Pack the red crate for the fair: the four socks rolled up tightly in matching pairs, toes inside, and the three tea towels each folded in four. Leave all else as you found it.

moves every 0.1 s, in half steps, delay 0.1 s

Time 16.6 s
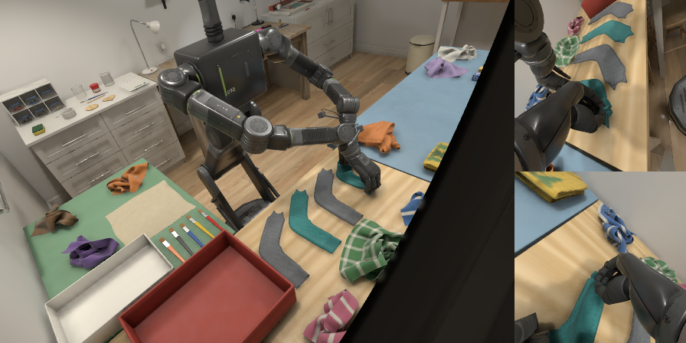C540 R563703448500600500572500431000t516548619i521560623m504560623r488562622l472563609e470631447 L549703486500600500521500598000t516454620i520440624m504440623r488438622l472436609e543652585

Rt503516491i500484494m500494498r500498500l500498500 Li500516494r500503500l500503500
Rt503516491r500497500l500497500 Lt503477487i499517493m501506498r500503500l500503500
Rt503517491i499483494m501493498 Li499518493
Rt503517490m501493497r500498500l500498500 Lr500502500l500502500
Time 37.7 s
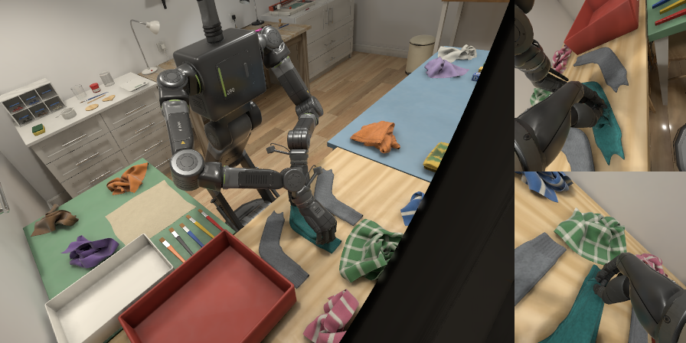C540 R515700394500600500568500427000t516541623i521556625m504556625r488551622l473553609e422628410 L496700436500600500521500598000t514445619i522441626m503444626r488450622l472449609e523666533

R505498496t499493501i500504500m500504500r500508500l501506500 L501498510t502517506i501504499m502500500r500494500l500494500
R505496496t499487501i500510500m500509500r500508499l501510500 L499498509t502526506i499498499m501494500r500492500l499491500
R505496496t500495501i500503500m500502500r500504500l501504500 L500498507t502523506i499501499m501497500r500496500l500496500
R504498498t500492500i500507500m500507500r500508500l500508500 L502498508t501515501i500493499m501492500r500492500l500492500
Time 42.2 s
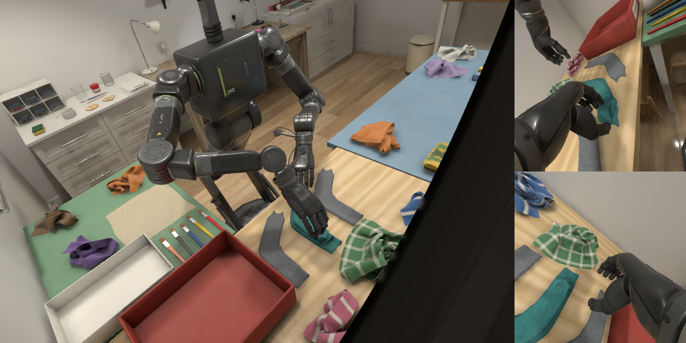C540 R503671386500600500568500427055t515512624i521582625m504582625r488583621l472585610e407613404 L502694451496598483521518596037t515478624i521427625m504426625r488427622l472425609e530667556

R446480493500492500500 L503510511486500503500t500501500i500501500m500501500
R442480491500492500500 L502510508489500503500i500499500
R438482491500492500500 L502512504493500500500
R435484491500492500500 L499512502497500501500
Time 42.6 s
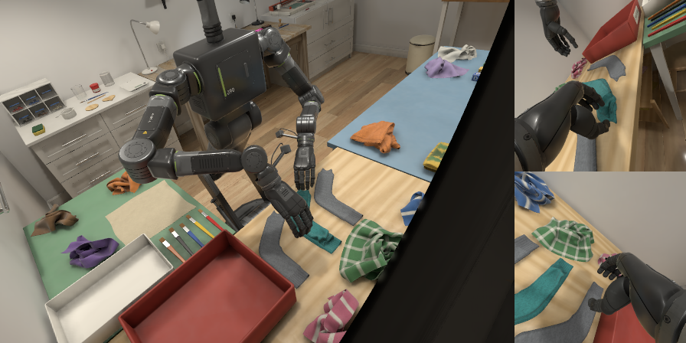C540 R492667384500600500572500430055t515512624i521582625m504582625r488583621l472585610e395610404 L503696453494597474521526594033t515477624i521429625m504428625r488427622l472425609e529668563

R431486491502492501500 L499512502
R428486492502492501500 L501512503
R425488490500492500500 L501510503
R420490489500492500500 L501510503
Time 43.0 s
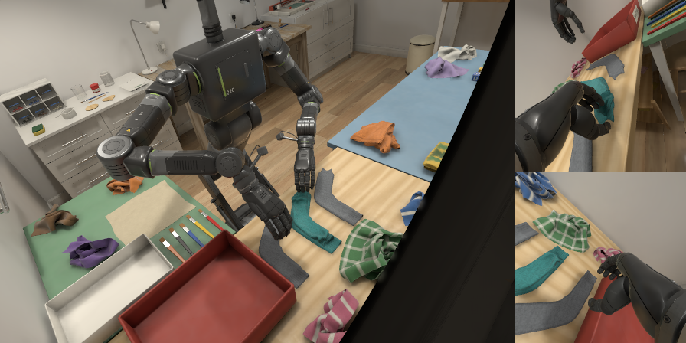C540 R477664382500600500576500435055t515512624i521582625m504582625r488583621l472585610e381606407 L503699453494596473521527594036t515479624i521428625m504428625r488427622l472425609e528668564

R416492489500492500500 L502512501
R419494491500492500500 L502512501
R449496495
R485498498
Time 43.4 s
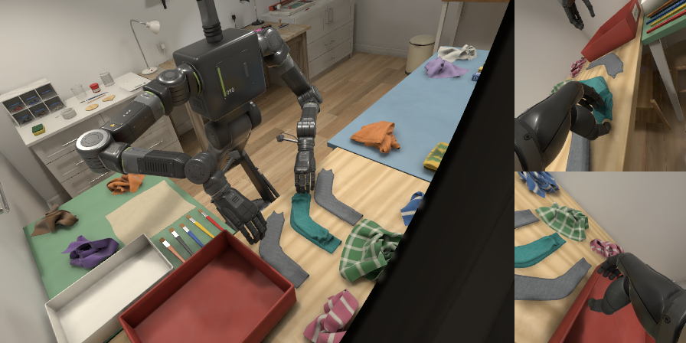C540 R460663379501600500580499439055t515512624i521582625m504582625r488583621l472585610e365603414 L503701453494596473521527594035t515479624i521428625m504428625r488427622l472425609e528668564

hold
hold
Lt501501501
hold
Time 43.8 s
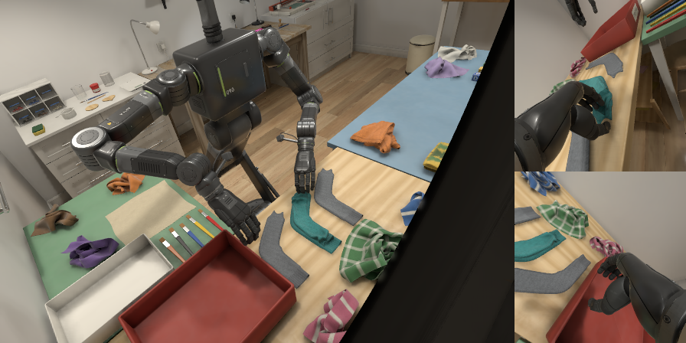C540 R458663379501600500580499440055t515512624i521582625m504582625r488583621l472585610e363602415 L503701453494596473521527594035t515478624i521428625m504428625r488427622l472425609e528668564

R503500499
R504502498
Lt501502500
hold
hold
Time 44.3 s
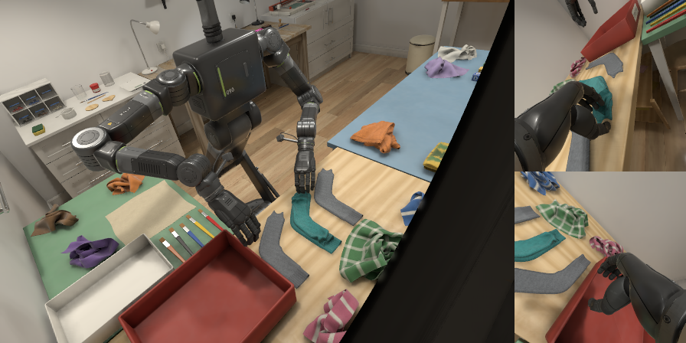C540 R458663379501600500580500440055t515512624i521582625m504582625r488583621l472585610e363602414 L503701453494596474521527594035t515478624i521428625m504428625r488427622l472425609e528668564

L500508500508500498500
L499506497516500496500t500502501
L499504497514500497500
Lt500499501i500502500m500502500r500503500l500502500
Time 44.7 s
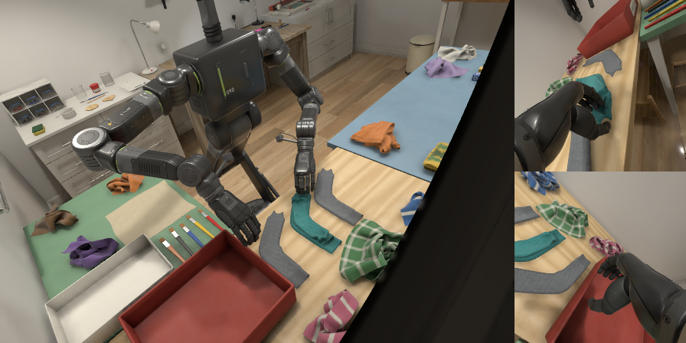C540 R458663379501600500580500440055t515512624i521582625m504582625r488583621l472585610e363602414 L503701452496598481522520596035t515478624i521428625m504428625r488427622l472425609e528668561

L500502500t500497500m500501500r500507500l500507500
L501502498499500502500t501492498i500504499m500503499
L500504496496500502500t501486497i500506499m500504499r500505500l501506500
L499502495495500501500t501490497
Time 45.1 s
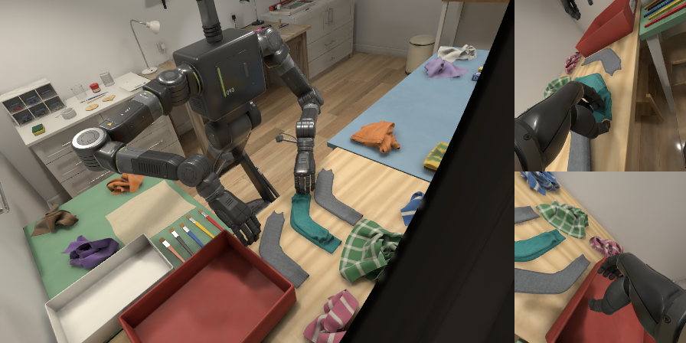C540 R458663379500600500580500440055t515512624i521582625m504582625r488583621l472585610e363602414 L503702452496598482522519596028t515474624i521431625m504430625r488433622l472431609e528668559

L498500496495500501500t500492498i500505499r500502500
L499498497t500494499i500505500m500503500r500502500l500502500
L501498498495500501500t500495499r500502500
L500498496495500501500t500496500i500503500m500503500r500502500l500502500
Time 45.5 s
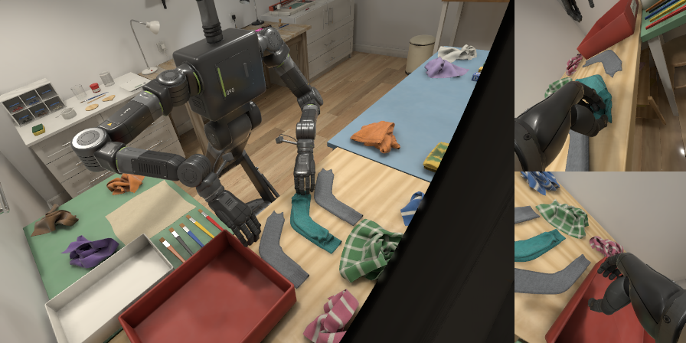C540 R458663379501600500580500440055t515512624i521582625m504582625r488583621l472585610e363602414 L502702451495598479522522595012t516463621i521437624m504434624r488436622l473434609e528668560

L501500498495500501500t500496499i500503499m500503499r500503500l500503500
L499498497t500496499i500503499m500503499r500504500l500504500
L500500500497500501500i500503499m500503500
Lt500498500
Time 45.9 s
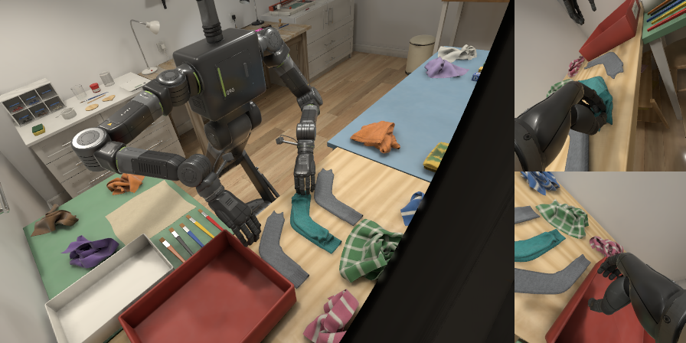C540 R458663379500600500580500440055t515512624i521582625m504582625r488583621l472585610e363602414 L502702450494597475522525594004t516459621i521441623m504438623r488439622l473438609e527668560

Lr500501500l500501500
L502498501t500498500i500502500m500502500r500501500l500501500
Lr500502500l500502500
Lt500498500i500502500m500502500
Lt500498500i500502500m500502500r500502500l500502500
Lt500498500m500502500r500502500l500502500
Lt500497500i500503500m500502500
Lt500497499m500502499r500502500l500502500
Lt500496499i499503500m500502500r500502500l500502500
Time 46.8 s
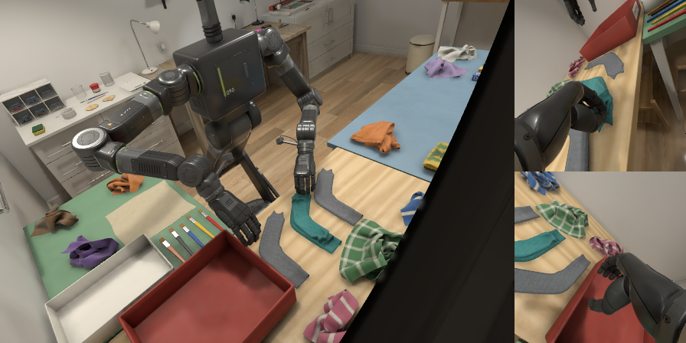C540 R458663379500600500580500440055t515512624i521582625m504582625r488583621l472585610e363602414 L502702450494597475522526594000t516455621i521444624m504442624r488444622l472442609e527669560

Li499504499m500503500r500502500l500502500
Lr500502500l500502500
Lt501496499i500505499r500502500l500502500
Lm500502499
Lt501495498r500502500
L502500501t501494498i500506498l500501500
Lm500502500
Ll500501500
Lr500501500
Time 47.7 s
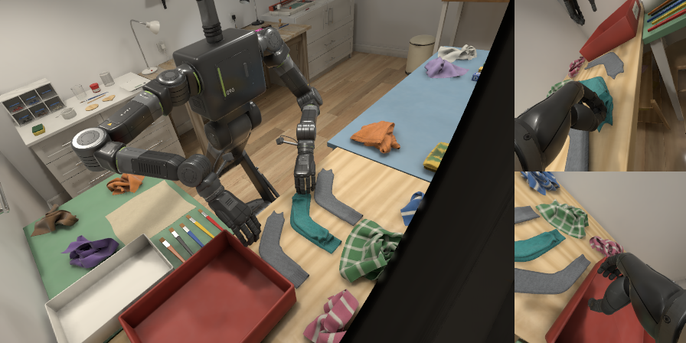C540 R458663379500600500580500440055t515512624i521582625m504582625r488583621l472585610e363602414 L502702450494597475522526594000t515454622i521445625m504447624r488448622l472446609e527669560

Lt501494498l500501500
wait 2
L498494499505500499500t500501500i499501499m500496501r499495500l500496500
L498486496514500497500t500514502i500491500m500488501r499486501l499488501
L499484495516500496500t500522503i500484501m500486501r500482500l500483500
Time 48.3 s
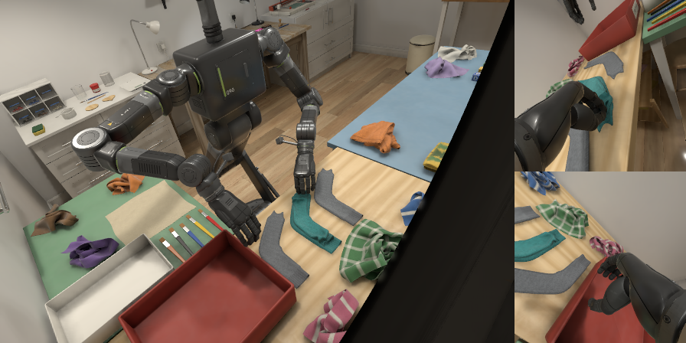C540 R458663379500600500580500440055t515512624i521582625m504582625r488583621l472585610e363602414 L502701450495597478522523595000t515455622i521445625m504445624r487447622l472445609e527669559

L500486496515500498500t500521502i500485501m500486501r501487500l500487500
L499490497514500497500r501491499l501493499
L499492497515500495500m500495500l501494499
L501494498514500497500
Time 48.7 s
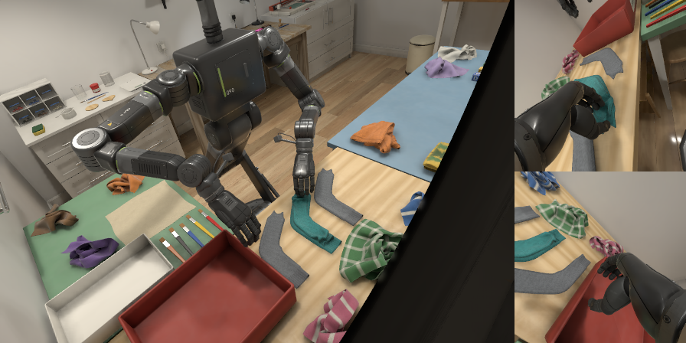C540 R458663378500600500580500440055t515512624i521582625m504582625r488583621l472585610e363602414 L502699449498599489522511597032t515477624i521429626m504430626r488430622l472430609e528668553

L500498500513500498500
L500500500513500498500r500499500l500499500
L500502500514500497500
L501502498512500496500
